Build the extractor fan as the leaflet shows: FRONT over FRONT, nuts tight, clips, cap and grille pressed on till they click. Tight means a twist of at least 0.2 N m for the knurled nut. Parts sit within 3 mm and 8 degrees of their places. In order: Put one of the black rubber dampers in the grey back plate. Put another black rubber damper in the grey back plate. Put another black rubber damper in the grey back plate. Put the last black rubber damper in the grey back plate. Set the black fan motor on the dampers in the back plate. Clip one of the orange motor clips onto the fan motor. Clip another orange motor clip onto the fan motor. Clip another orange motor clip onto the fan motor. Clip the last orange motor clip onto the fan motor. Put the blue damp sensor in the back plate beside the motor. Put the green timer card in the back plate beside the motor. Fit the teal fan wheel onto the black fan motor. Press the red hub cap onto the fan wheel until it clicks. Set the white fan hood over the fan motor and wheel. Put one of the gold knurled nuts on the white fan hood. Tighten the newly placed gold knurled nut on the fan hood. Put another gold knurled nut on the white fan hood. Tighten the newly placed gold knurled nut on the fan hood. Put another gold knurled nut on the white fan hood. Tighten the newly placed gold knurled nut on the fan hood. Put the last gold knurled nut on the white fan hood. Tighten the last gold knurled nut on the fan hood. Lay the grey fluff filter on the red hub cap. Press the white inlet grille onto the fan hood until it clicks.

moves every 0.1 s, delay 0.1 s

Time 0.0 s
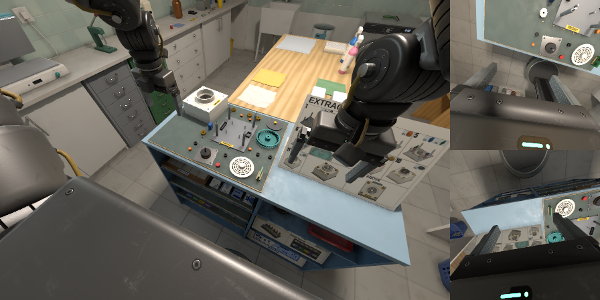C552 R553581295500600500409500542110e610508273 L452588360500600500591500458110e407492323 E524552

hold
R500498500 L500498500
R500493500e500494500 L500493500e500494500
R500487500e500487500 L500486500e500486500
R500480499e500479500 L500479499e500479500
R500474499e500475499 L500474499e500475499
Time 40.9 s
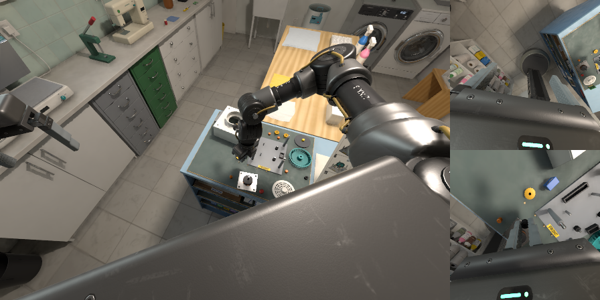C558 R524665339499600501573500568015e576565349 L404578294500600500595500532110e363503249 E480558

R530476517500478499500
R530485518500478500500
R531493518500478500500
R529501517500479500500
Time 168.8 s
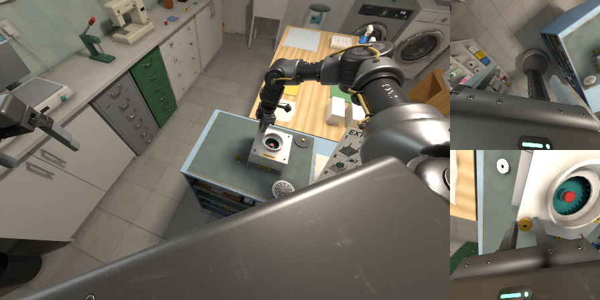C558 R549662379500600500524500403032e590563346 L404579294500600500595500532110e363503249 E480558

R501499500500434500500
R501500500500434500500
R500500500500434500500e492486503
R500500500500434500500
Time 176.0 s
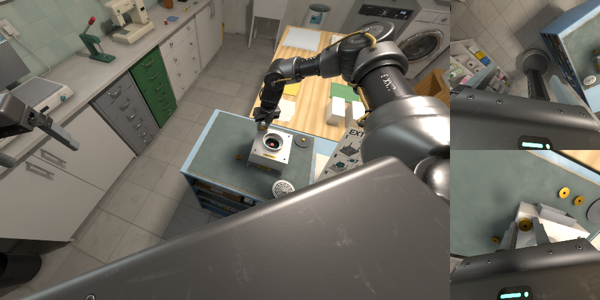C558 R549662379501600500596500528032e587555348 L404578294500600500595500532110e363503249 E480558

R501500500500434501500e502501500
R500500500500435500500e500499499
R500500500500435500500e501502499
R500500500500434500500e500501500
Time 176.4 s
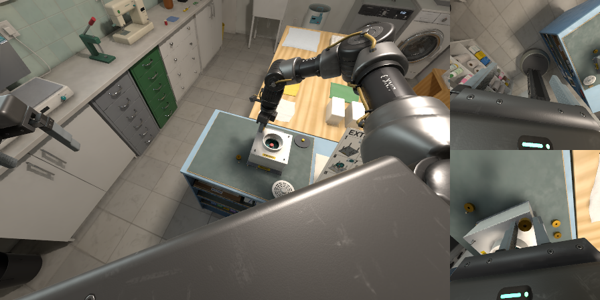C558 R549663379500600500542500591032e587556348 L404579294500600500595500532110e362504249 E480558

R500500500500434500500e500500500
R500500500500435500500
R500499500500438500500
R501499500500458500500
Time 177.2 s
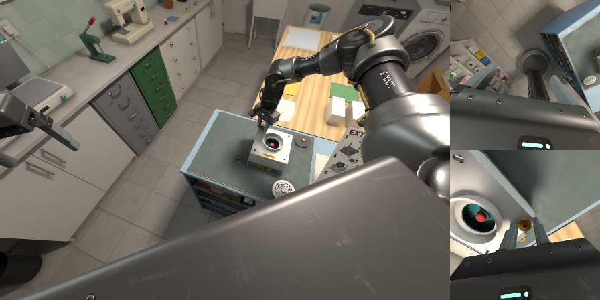C558 R549662379500600500436500577032e586553348 L404578294500600500595500532110e363503249 E480558

R500500500500504500468
R500500500500511500500
R500500500500530500500
R500500499500550500500
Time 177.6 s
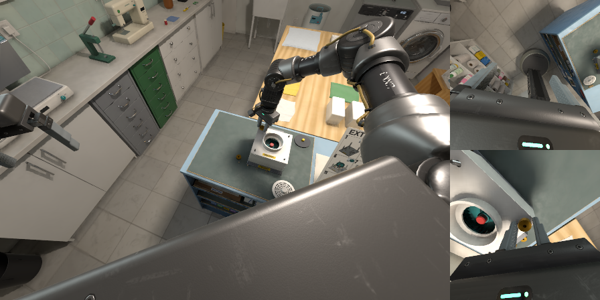C558 R549662379500600500443500582026e586553348 L404578294500600500595500532110e363503249 E480558

R499500500500563500500
R499500500500565500500
R499500500500565500500
R499500500500565500500
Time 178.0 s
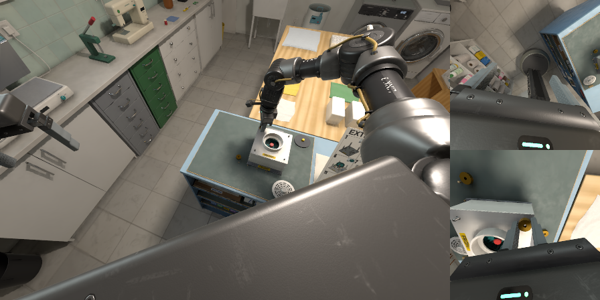C558 R549662379500600500518500598025e588558347 L404578294500600500595500532110e362503249 E480558

R500500500500566500500
R500500500501566500500e506510497
R500500500501565500500
R500500500500565500500
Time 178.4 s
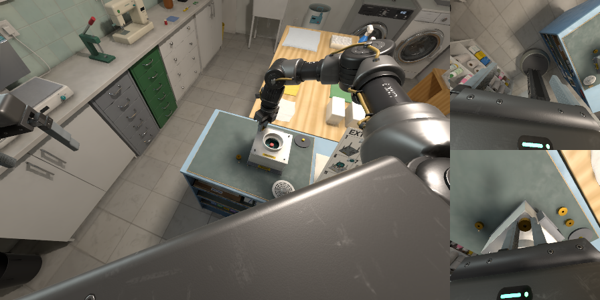C558 R549662379500600500586500551025e590562346 L404578294500600500595500532110e363503249 E480558

R500500500500565500500
R500500500500566500500
R500500500500565500500e502507498
R500500500500566499500
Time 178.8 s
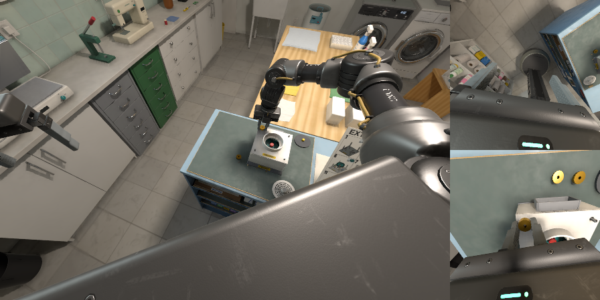C558 R549662379500600500595500469025e592567345 L404578294500600500595500532110e363503249 E480558

R500500500500566499500
R500500500500566500500
R500500500500566500500e499505500
R500500500500565500500
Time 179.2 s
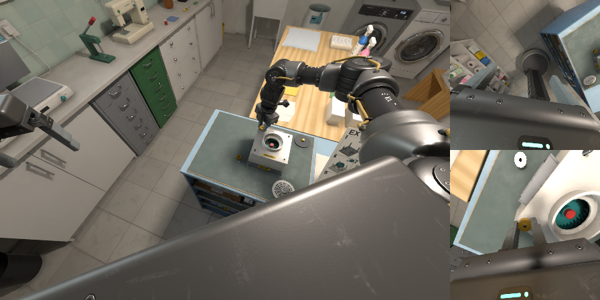C558 R549662379500600500539500408025e593570344 L404579294500600500595500532110e363503249 E480558

R500500500500565500500e500499500
R500500500500565500500e499499501
R500500500500565500500
R500500500500565500500e500499500
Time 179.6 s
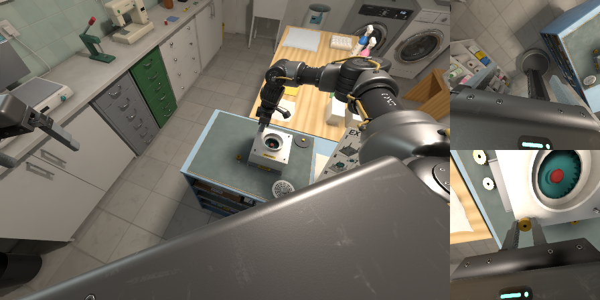C558 R549662379500600500457500410025e592570344 L404578294500600500595500532110e363503249 E480558

R500500500500566500500
R500500500500566500500e499497501
R500500500500566500500
R500500500500562500500e500501500
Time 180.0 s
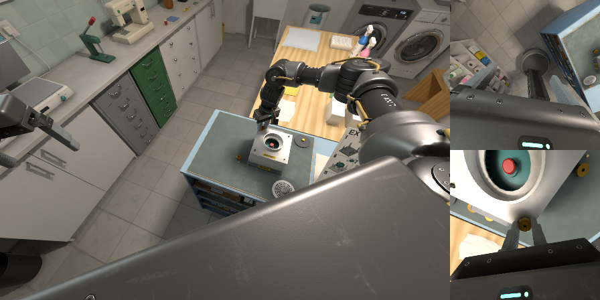C558 R549662379500600500404500473025e592571344 L404578294500600500595500532110e363503249 E480558

R500500500500542500500
R500500500500519500500
R500500500500504500500
hold
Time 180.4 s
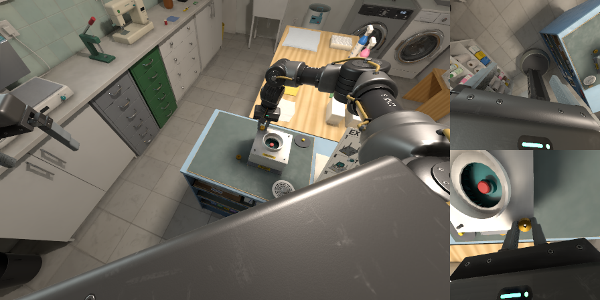C558 R549662379500600500402500520025e592571344 L404578294500600500595500532110e363503249 E480558

hold
R500500500500496500514
R500499500500489500507
R500500500500470500500
R500500500500451500500
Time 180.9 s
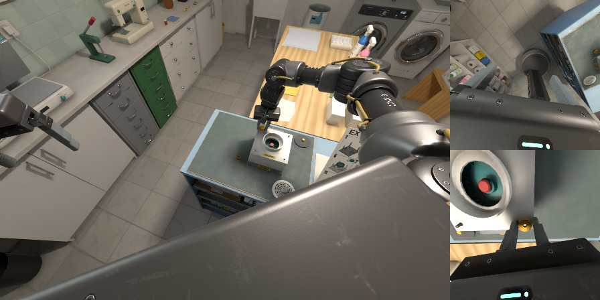C558 R549662379500600500401500515038e593571344 L404578294500600500595500532110e363503249 E480558

R500500499500438500500
R500499499500435500500e498487503
R500499500500434500500
R500500500500435500500
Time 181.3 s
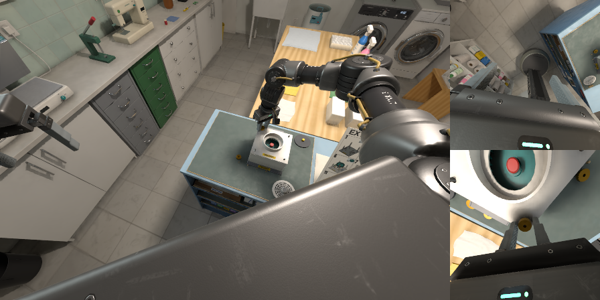C558 R549662379500600500415500447032e592568344 L404578294500600500595500532110e363503249 E480558

R500500500500434500500
R499500500500434500500
R500499500500435500500e496489503
R500500500500434500500
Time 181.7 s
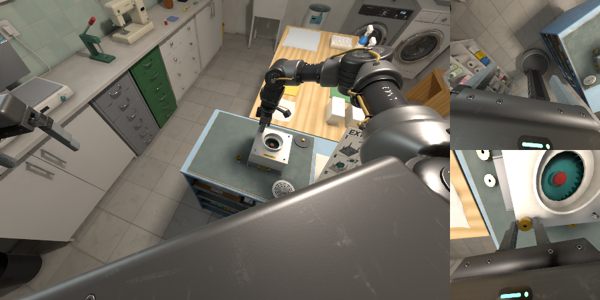C558 R549662379500600500484500401032e591565345 L404578294500600500595500532110e363503249 E480558

R501499500500434500500
R500500500500434500500e494487503
R500500500500435500500
R500500500500435500500
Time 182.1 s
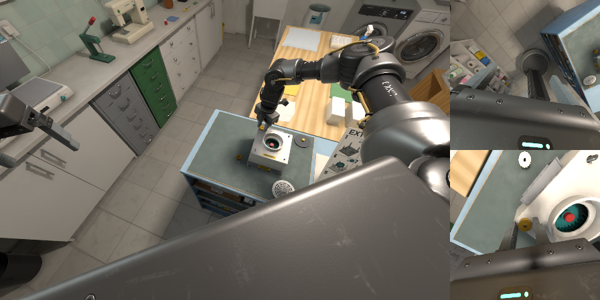C558 R549662379500600500564500423032e589560347 L404578294500600500595500532110e363503249 E480558

R500500499500435500500
R500499500500435500500
R500499500500435500500
R500499500500434500500e499498500
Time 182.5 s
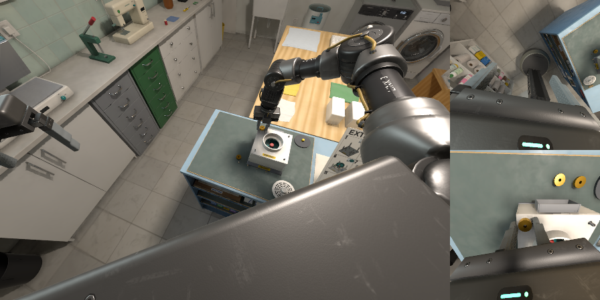C558 R549663379500600500600500497032e587556348 L404579294500600500595500532110e363503249 E480558

R500500499500434500500
R500500500500434501500e504504499
R500501500500435501500
R501500500500435500500e502501499
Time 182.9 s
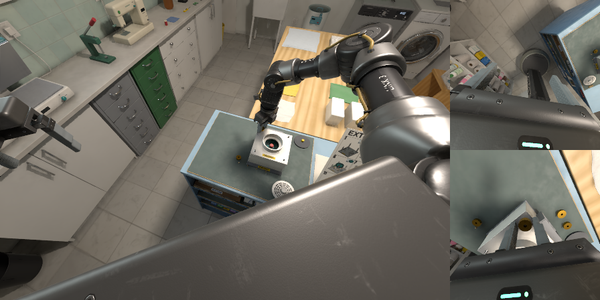C558 R549663379500600500568500574032e586556348 L404579294500600500595500532110e362504249 E480558

R500499500500434500500e500502501
R500500500500434500500
R500500500500434500500
R500499500500438500500
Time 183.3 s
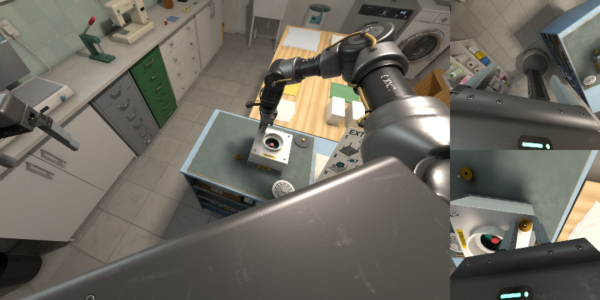C558 R549662379500600500489500599032e587555348 L404578294500600500595500532110e363503249 E480558

R500499500500458500500
R500500500500480500500
hold
hold
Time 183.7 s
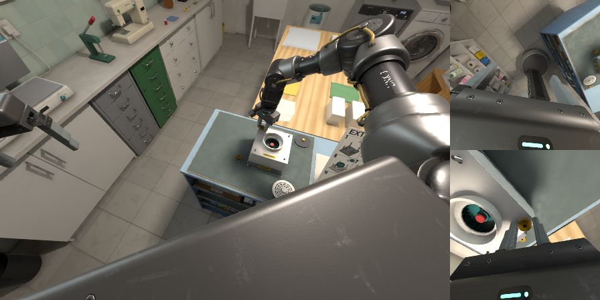C558 R549662379500600500436500577032e585552348 L404578294500600500595500532110e363503249 E480558

hold
R500500499500504500468
R500500499500511500500
R500500499500530500500
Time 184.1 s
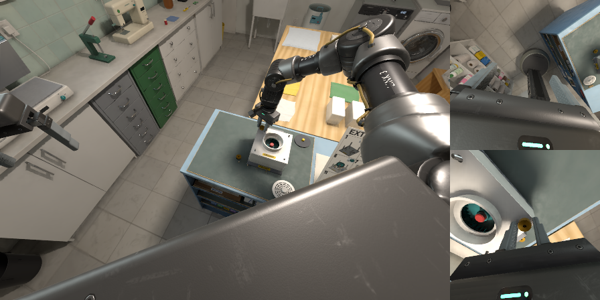C558 R549662379500600500437500577031e585552348 L404578294500600500595500532110e363503249 E480558

R500500500500550500500
R500500500500562500500
R500500500500565500500
R500500500500566500500
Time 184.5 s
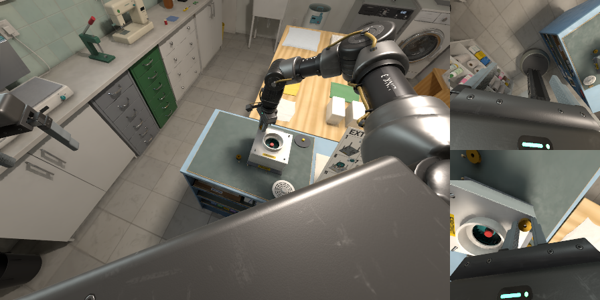C558 R549662379500600500485500599025e587556347 L404578294500600500595500532110e363503248 E480558

R500500500500566500500
R500500500500566500500
R500500500500565500500
R500500500500565500500
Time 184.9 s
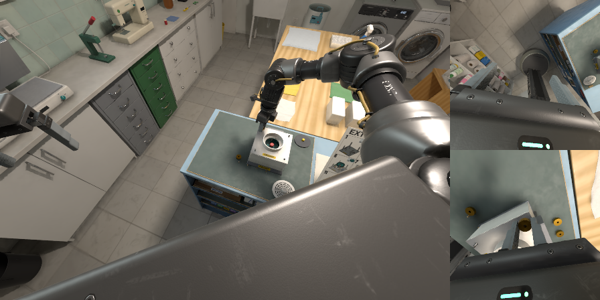C558 R549662379500600500565500576025e590561346 L404578294500600500595500532110e363503248 E480558

R500500500500565500500e504508497
R500500500500565500500
R500500500500565500500
R500500500500565500500
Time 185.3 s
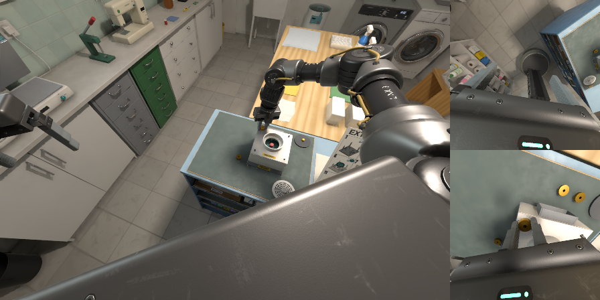C558 R549663379500600500600500501025e591565345 L404578294500600500595500532110e363503249 E480558

R500500500500566500500
R500500500500565500500
R500500500500566500500e501508498
R500500500500566500500e501502499
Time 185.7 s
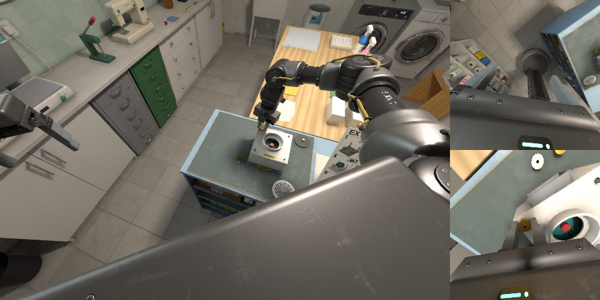C558 R549663379500600500567500426025e592570344 L404578294500600500595500532110e363503249 E480558

R500500500500566499500
R500500500500566499500e499502500
R500500500500565500500e499499501
R500500500500566500500
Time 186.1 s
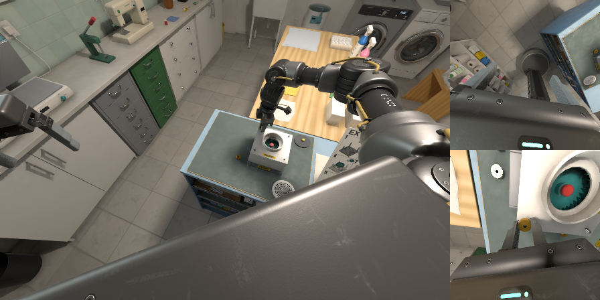C558 R549663379500600500488500401025e592571344 L404578294500600500595500532110e363503249 E480558

R500500500500566500500e500498500
R500500500500565500500
R500500500500566500500e499498501
R500500500500566500500e499499501
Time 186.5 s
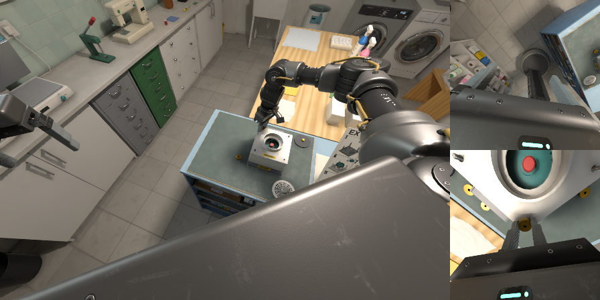C558 R549663379500600500417500444025e592571344 L404578294500600500595500532110e363503249 E480558

R500500500500561500500
R500500500500542500500
hold
hold
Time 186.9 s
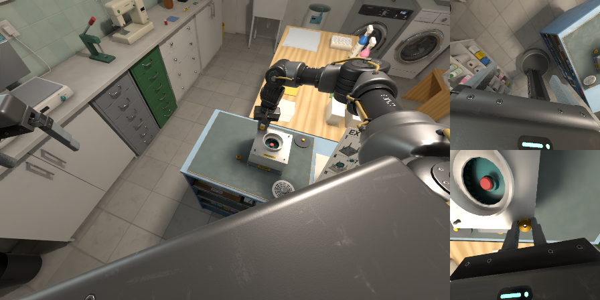C558 R549663379500600500401500516025e593572344 L404579294500600500595500532110e363503249 E480558

hold
R500500500500496500515
R500500500500489500507
R500500500500470500500
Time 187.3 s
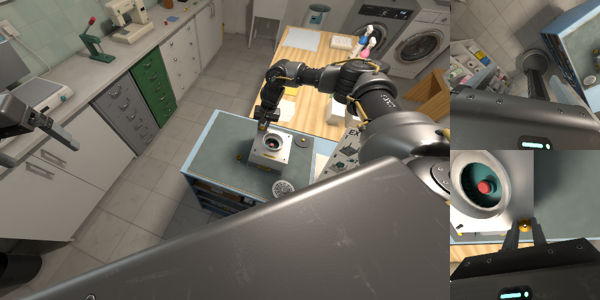C558 R549663379500600500402500519029e593572344 L404578294500600500595500532110e363503249 E480558

R500499500500451500500
R499499500500438500500e499489502
R500499499500435500500
R500500500500434500500
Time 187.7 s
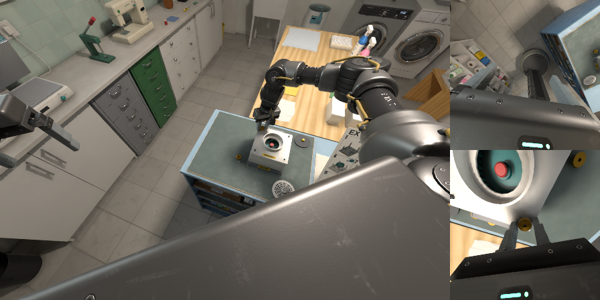C558 R549663379500600500406500466032e592570344 L404578294500600500595500532110e363503249 E480558

R500500500500434500500e498488502
R500500500500435500500
R500500499500434500500
R500500500500435500500
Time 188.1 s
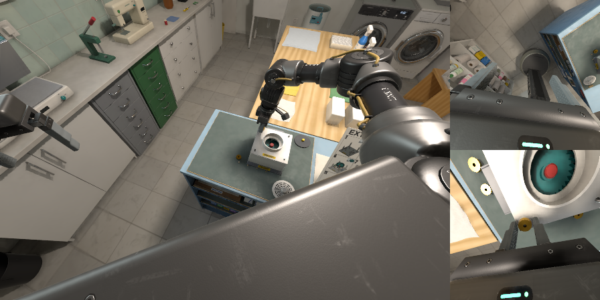C558 R549663379500600500464500407032e591565345 L404578294500600500595500532110e363503249 E480558

R500499500500435500500e494487504
R500499500500434500500
R500500500500434500500
R500500500500435500500
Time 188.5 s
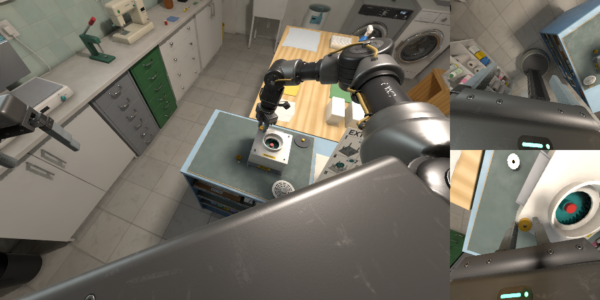C558 R549663379500600500546500411032e589561346 L404579294500600500595500532110e363503249 E480558

R500500500500435500500e494486502
R500500499500435500500
R500499500500435500500e497493501
R500499500500434500500
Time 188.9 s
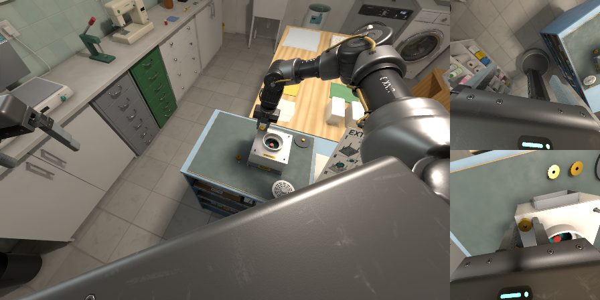C558 R549663379500600500597500476032e587557348 L404579294500600500595500532110e363503249 E480558

R501500500500435500500e501501500
R500500500500434500500
R500500500500435500500e501502500
R500500500499434500500
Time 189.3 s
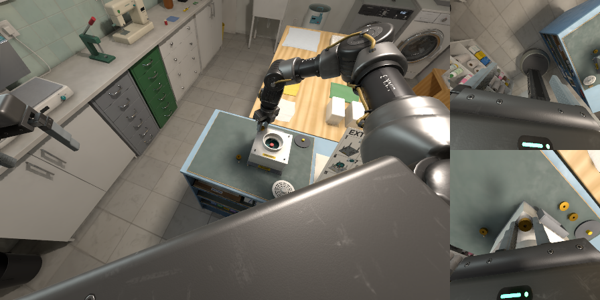C558 R549663379501600500582499557032e587556348 L404578294500600500595500532110e363503249 E480558

R501500500499435500500e500501500
R500499500500434501500e502500500
R500500499500434501500
R500500499500434500500
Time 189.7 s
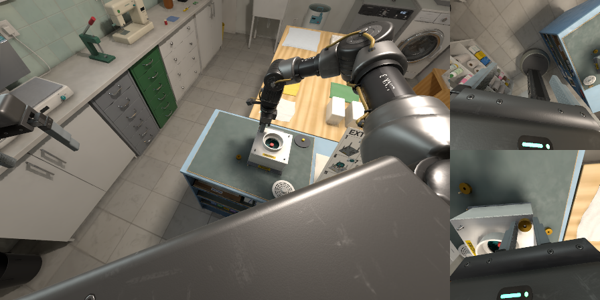C558 R549662379500600500511500599032e587555348 L404578294500600500595500532110e363503249 E480558

R500500500500439500500
R500499500500459500500
R500500500500481500500
hold
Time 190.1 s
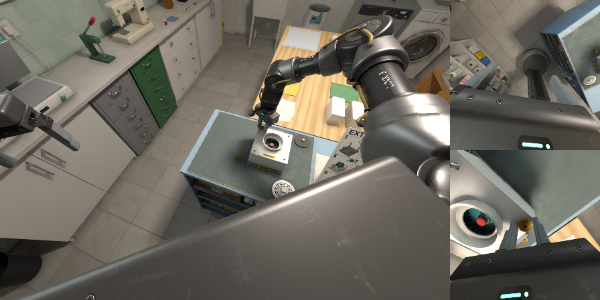C558 R549663379500600500439500579032e585553348 L404578294500600500595500532110e363503249 E480558

R500500500
hold
R500500500500503500468
R500500500500506500500
